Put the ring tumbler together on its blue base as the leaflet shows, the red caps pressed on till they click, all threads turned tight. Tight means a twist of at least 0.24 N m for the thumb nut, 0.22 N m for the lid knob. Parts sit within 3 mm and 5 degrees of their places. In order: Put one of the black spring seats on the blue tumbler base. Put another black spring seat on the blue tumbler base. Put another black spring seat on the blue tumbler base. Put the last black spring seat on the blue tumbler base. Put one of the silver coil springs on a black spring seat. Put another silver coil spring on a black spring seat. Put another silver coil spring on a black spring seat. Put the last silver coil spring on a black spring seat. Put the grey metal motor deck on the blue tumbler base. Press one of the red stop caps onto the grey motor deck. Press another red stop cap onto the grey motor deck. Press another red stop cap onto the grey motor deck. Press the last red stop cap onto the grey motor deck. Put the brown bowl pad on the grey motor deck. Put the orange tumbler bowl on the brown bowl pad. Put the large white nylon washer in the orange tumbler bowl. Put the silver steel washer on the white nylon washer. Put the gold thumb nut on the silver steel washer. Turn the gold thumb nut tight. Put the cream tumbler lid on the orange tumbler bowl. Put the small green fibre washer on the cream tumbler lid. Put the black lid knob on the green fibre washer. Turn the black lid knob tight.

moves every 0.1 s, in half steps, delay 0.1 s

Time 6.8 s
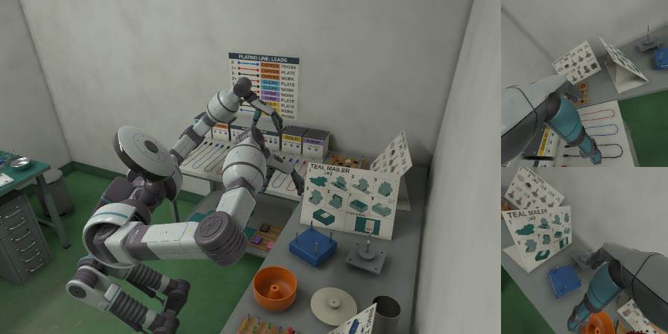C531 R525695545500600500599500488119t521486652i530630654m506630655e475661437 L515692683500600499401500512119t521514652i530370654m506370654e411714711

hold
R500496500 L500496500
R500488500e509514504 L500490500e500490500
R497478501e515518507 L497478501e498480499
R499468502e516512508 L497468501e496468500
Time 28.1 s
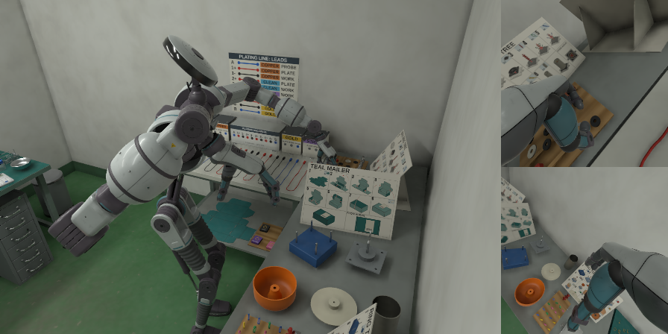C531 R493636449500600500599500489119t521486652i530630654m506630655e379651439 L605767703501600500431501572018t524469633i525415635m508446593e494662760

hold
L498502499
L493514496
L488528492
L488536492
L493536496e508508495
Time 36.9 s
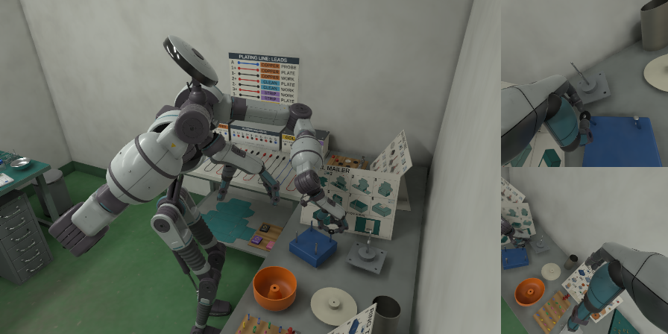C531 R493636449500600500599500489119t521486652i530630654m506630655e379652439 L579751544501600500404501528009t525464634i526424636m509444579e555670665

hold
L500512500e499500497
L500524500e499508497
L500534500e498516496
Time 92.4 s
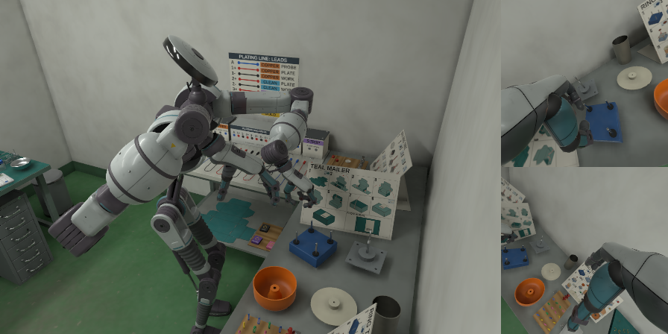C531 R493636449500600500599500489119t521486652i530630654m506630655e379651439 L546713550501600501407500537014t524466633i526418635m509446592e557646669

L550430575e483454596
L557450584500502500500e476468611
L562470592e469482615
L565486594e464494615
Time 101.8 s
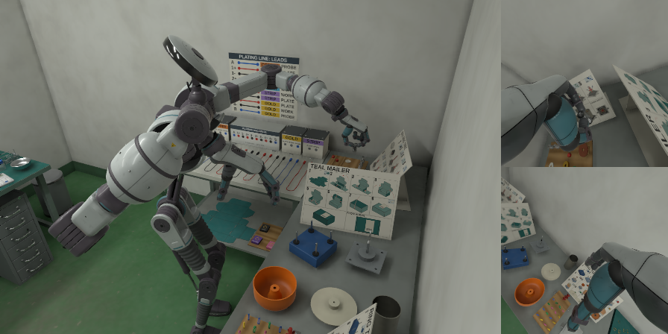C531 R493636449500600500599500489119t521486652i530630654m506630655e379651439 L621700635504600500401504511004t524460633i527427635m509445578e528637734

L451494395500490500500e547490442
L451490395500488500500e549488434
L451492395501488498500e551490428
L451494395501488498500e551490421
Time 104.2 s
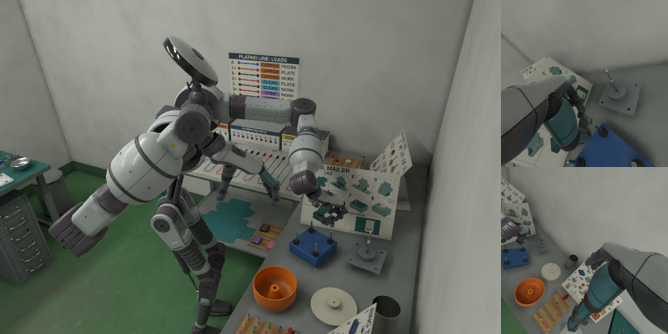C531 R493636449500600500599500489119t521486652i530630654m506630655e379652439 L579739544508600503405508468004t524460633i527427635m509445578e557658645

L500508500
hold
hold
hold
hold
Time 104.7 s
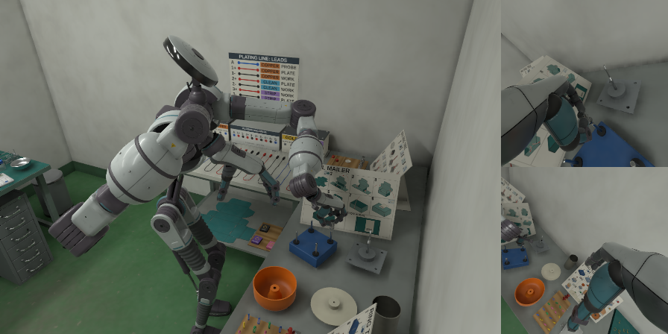C531 R493636449500600500599500489119t521486652i530630654m506630655e379652439 L579741544508600503405508469004t524460633i527427635m509445578e557658645

L500508500501500503500
L502514501502498504500
L502518501503498502500
L501514498
L498514499
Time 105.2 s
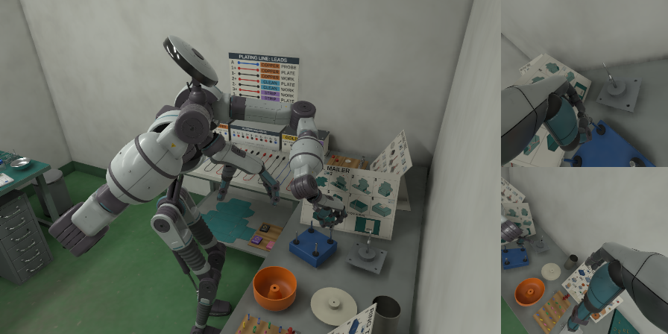C531 R493636449500600500599500489119t521486652i530630654m506630655e379652439 L579743545506600504406507468004t524460633i527427635m509445578e557660644

L500514500
L500524500
L500536500e496514495
L500548500e497520493
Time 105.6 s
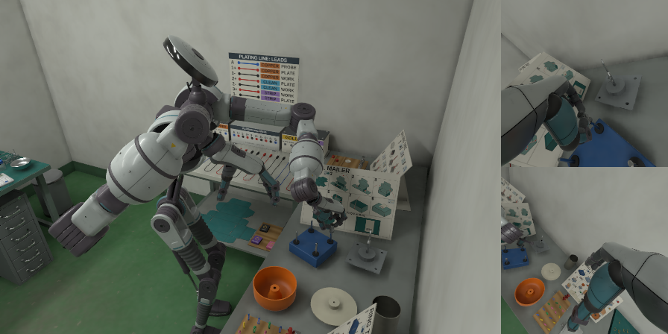C531 R493636450500600500599500489119t521486652i530630654m506630655e379652439 L579747544506600504406507468004t524460633i527427635m509445578e556663643

L502550501500500500500e496524495
L500546500e496528495
L502532501e495518497
L499518502
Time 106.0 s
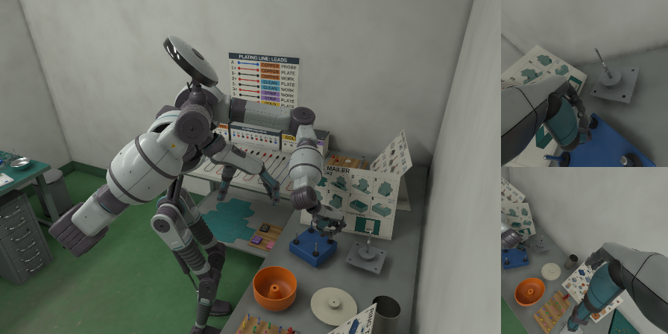C531 R493636449500600500599500489119t521486652i530630654m506630655e379652439 L579757544506600504406507468004t524460633i527427635m509445578e555668642

hold
hold
L500500500
Lt501496499i500504499
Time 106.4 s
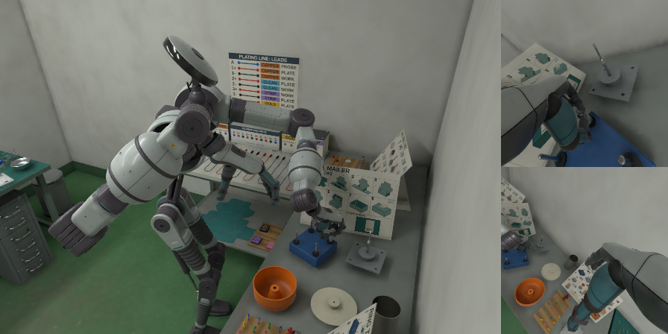C531 R493636449500600500599500489119t521486652i530630654m506630655e379651439 L579758545506600504406507468004t524460633i527427635m509445578e555668642

Lt500499500i500501500
L500498500t500501500i500500499
L500496500i500499500
L500492500t500501499i500499499
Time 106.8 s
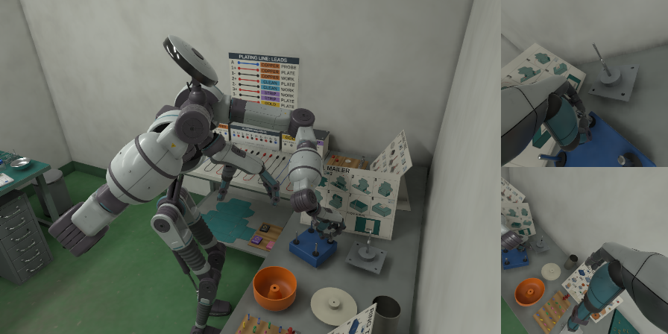C531 R493636449500600500599500489119t521486652i530630654m506630655e379651439 L579758545506600504406507468006t524461634i527426635m509445578e555668642

L500478500t500501500i500499500
L500460500t500503500i499497500
L502436501t500506500i499493500m500501504e507462507
L500418500t500504500m500501507e509450508
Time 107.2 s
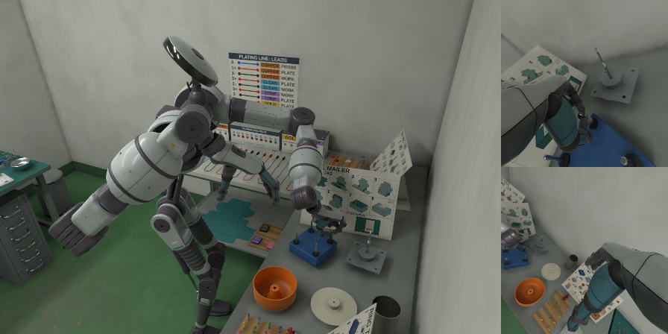C531 R493636449500600500599500489119t521486652i530630654m506630655e379652439 L579752545506600504406507468009t524464633i526423635m509445578e556664644

L500396500t500501500m500499509e510440511
L500388500i500499500m500500508e507436512
L502380501502504501500m500500507e506432516
L503380507502508501500m500501505e504430524
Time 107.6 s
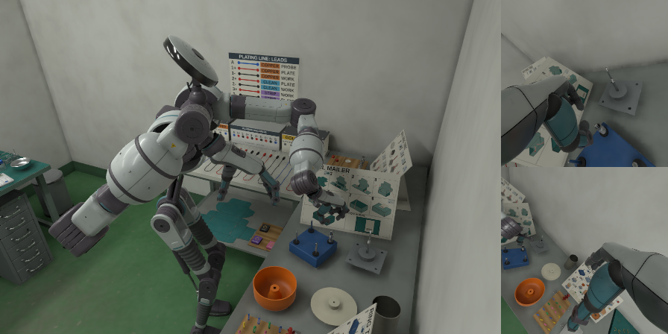C531 R493636449500600500599500489119t521486652i530630654m506630655e379652439 L579731545506600504406507468014t524466633i526418635m509445588e558651646

L509386520501510503500e504432538
L516388534501510503500e501432553
L525404557501510503500e497442574
L533418574499512502500e493450593
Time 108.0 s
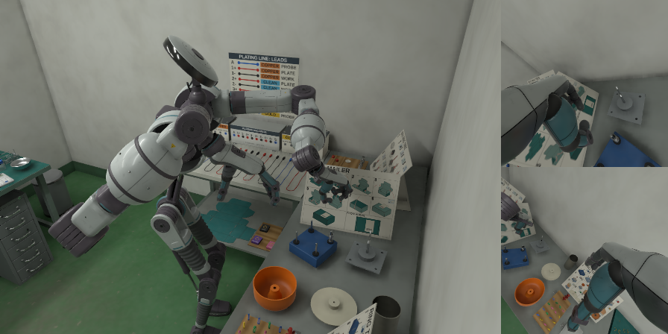C531 R493636449500600500599500489119t521486652i530630654m506630655e379652439 L581708549506600504403506475013t524466633i526418635m509446592e558638657

L543446592499512502500e488466611
L547472604501512503500m500500501e484482618
L550492608501510503500e480494620
L550506608499512502500e474502619
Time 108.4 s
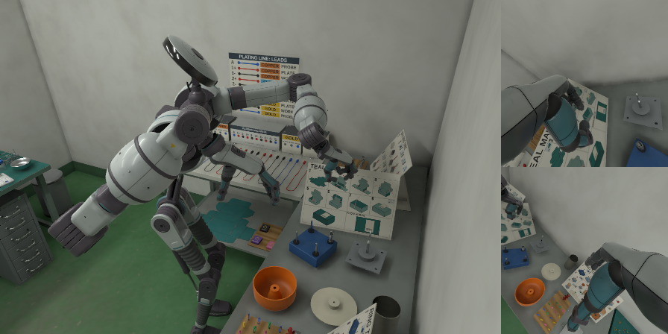C531 R493636449500600500599500489119t521486652i530630654m506630655e379651440 L589698566505600503402506482013t524466633i526418635m509446592e556633674

L550516608500512500500e469512615
L550516608500512500500e464512612
L548520610499510502500e459512609
L548522610499510502500e456514602
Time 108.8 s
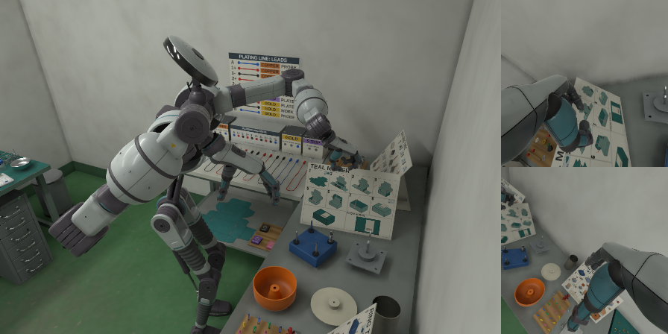C531 R493636449500600500599500489119t521486652i530630654m506630655e379652439 L600701590505600503400505492013t524466633i526418635m509446593e548635703

L550516608500512500500e452512597
L548520607499512502500e450514589
L548520607499512502500e449516584
L550518608499510502500e448514578
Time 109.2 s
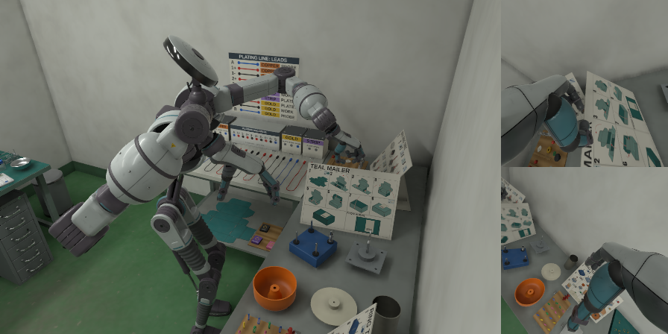C531 R493636449500600500599500489119t521486652i530630654m506630655e379651439 L610705613504600502400504500013t524466633i526418635m509446593e538638721

L548522610500510500500e449514572
L550520608498512499500e451512566
L550518608498512499500e453512558
L550518608499512502500e456510550
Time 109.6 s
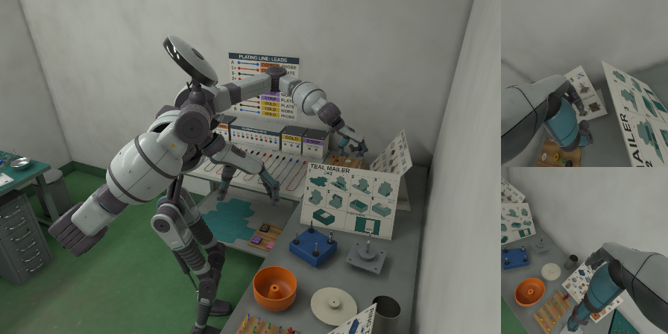C531 R493636449500600500599500489119t521486652i530630654m506630655e379652439 L619709632504600502400503507013t524466633i526418635m509446593e530640732

L550518608499512502500e459510542
L548520607499510502500e462510537
L548520607500510500500e467510533
L548522607500512500500e474510526
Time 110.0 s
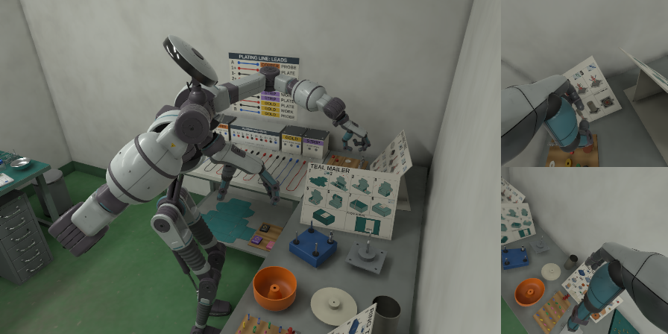C531 R493636449500600500599500489119t521486652i530630654m506630655e379651439 L630712657502600501401502516013t524466633i526418635m509446593e520642742

L550520608500512500500e476512523
L552514607498512499500e479510518
L550524608499510502500e489514510
L548528607500510500500e495516504
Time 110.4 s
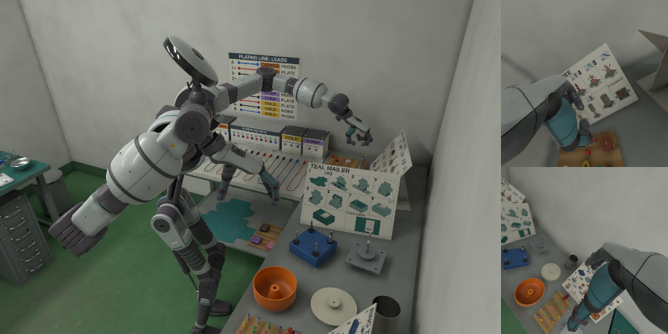C531 R493636449500600500599500489119t521486652i530630654m506630655e379652439 L640717679502600501403502525013t524466633i526418635m509446593e517645745

L547536601500512500500e501522498
L544548597500512500500e508528491
L541568588500512500500e517540485
L537578579500512500500e521546478
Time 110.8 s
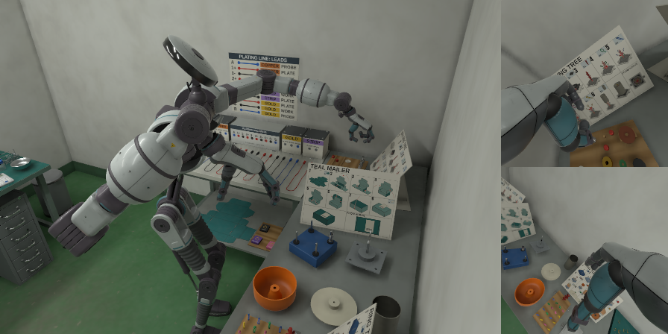C531 R493636449500600500599500489119t521486652i530630654m506630655e379651439 L649725700501600500405501533013t524466633i526418635m509446593e519650744

L528596563500512500500e522556474
L523600546500510500500e522560469
L512600529501508498500e521558471
L507588514501508498500e517552473
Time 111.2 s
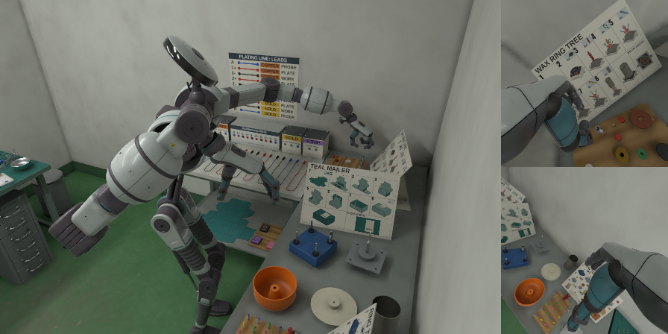C531 R493636450500600500599500489119t521486652i530630654m506630655e379652439 L654744712500600500408500540013t524466633i526418635m509446593e524662737

L505564508501508498500
L501552503
L500528500
hold
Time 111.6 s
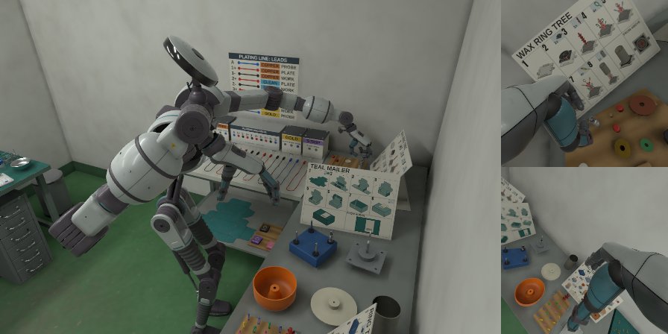C531 R493636449500600500599500489119t521486652i530630654m506630655e379652439 L655757713501600500410500544013t524466633i526418635m509446593e525669734

hold
hold
hold
hold
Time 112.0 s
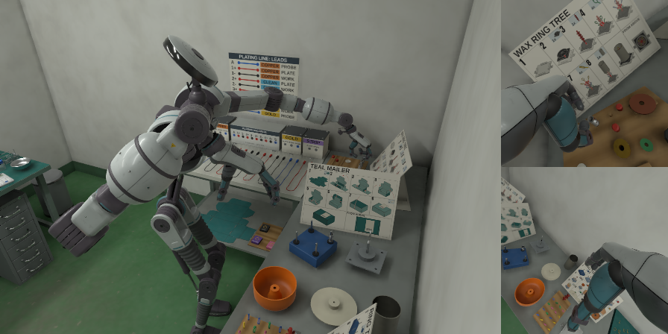C531 R493636449500600500599500489119t521486652i530630654m506630655e379652439 L655758713501600500410501544013t524466633i526418635m509446593e525669734

L508510498500502500500
L513518494
L513528494
L508530495
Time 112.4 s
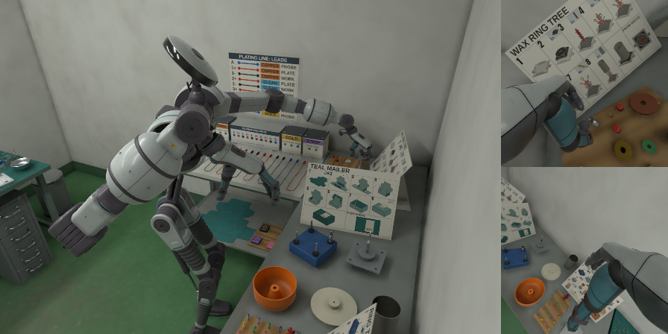C531 R493636449500600500599500489119t521486652i530630654m506630655e379652439 L657761712501600500410501545013t524466633i526418635m509446593e528671730

L503534499
L501534498
L501536498
L500536500
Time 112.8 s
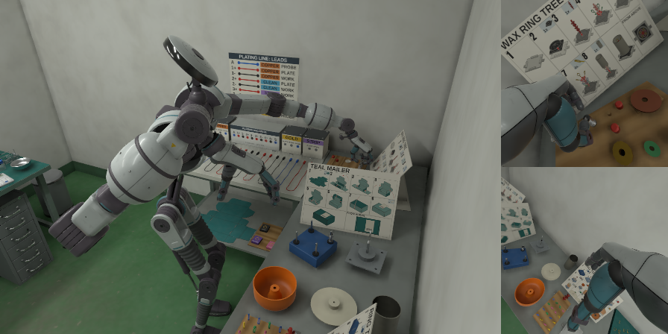C531 R493636450500600500599500489119t521486652i530630654m506630655e379652439 L657768712500600500411500545013t524466633i526418635m509446593e529676727

L500526500
L500514500
L500506500
hold
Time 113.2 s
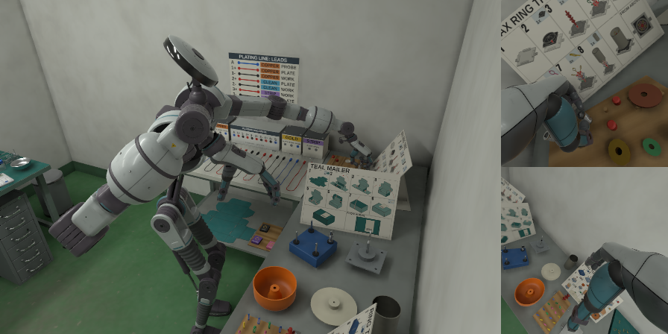C531 R493636449500600500599500489119t521486652i530630654m506630655e379652439 L657772712501600500410500545013t524466633i526418635m509446593e529678725

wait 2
Lt500497500i500503500
Lt500495500i500505500
hold
Li501505500
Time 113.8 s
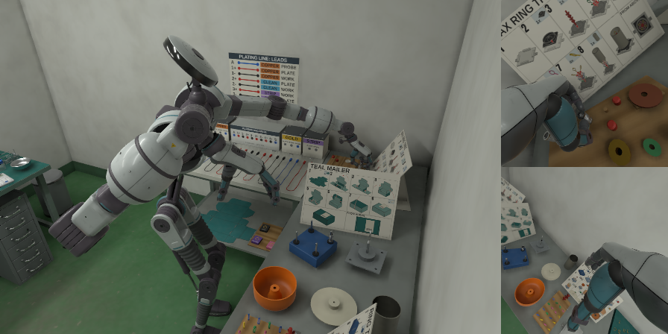C531 R493636449500600500599500489119t521486652i530630654m506630655e379652439 L657772712501600500410500545008t524463633i526421635m509446593e529678725

Li501505500
Li500505500
Lt501502499i500500499
Lt501499499i500501499m500500498
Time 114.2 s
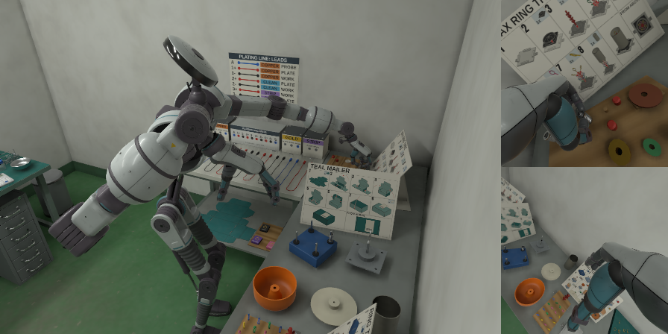C531 R493636449500600500599500489119t521486652i530630654m506630655e379652439 L657772712501600500410500545005t524462634i527426636m509446593e529678725

Lt501497498i501503498m500501496
Lt501496498
L500492500t500494498i501505498m500500496
L500474500m500500496e500478512
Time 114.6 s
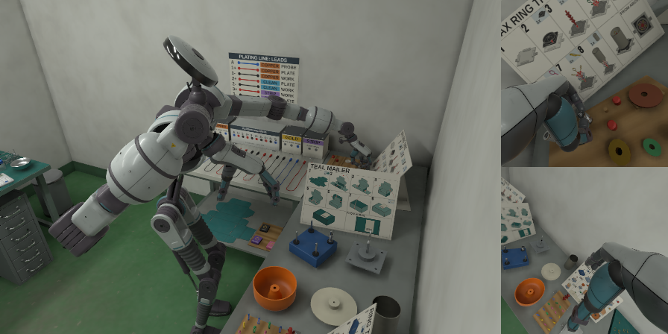C531 R493636449500600500599500489119t521486652i530630654m506630655e379652439 L657772712501600500410500545004t525461632i527426635m509447589e529678725

L500450500m500500496e496464521
L500430500i501505499m500500496e493456526
L498416499m500500496e491452530
L500400500m500500496e488446530
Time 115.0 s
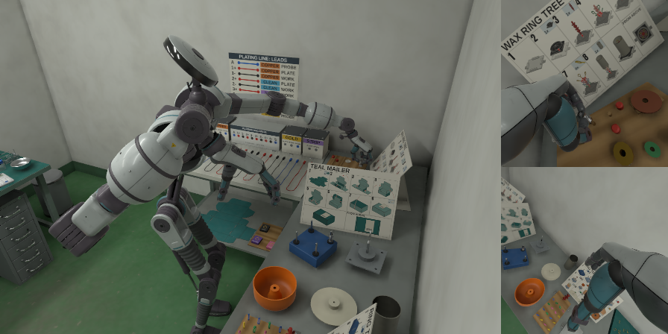C531 R493636449500600500599500489119t521486652i530630654m506630655e379652439 L658761712501600501410501544003t524460632i527427635m509446584e528670731

L498390499e488442530
L498384499m500499497e487442527
L496386495e487444525
L493386488e488446523
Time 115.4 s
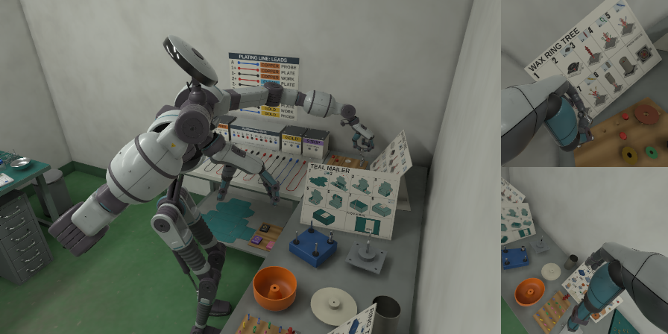C531 R493636449500600500599500489119t521486652i530630654m506630655e379651439 L657738712501600501410501544004t524460633i527427636m509446580e525658737

L486390477i500505497m500499499e482448524
L480394461e480450523
L471404446e478454524
L464418430498500499500e479460522
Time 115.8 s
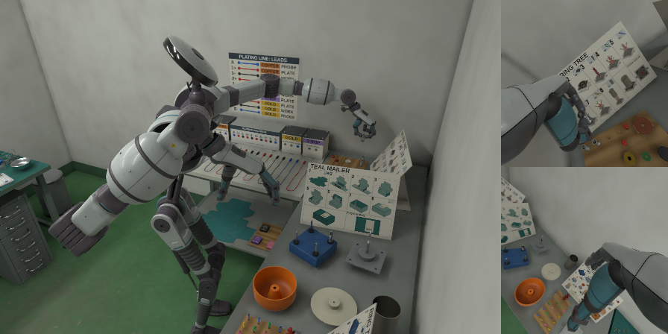C531 R493636449500600500599500489119t521486652i530630654m506630655e379651439 L655719708501600500410501544004t524461633i527427635m509445579e522650741

L458438418e478468519
L452454408e483474515
L448470403e485480512
L446484399e491486506
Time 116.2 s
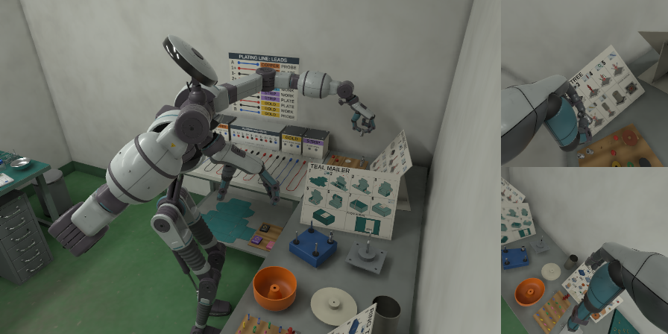C531 R493636449500600500599500489119t521486652i530630654m506630655e379652439 L645704689502600500410502544004t524461633i527427635m509445579e517642745

L447486397e496486502
L447494397498500499500e501488498
L446496396e506492494
L447490397e512490489
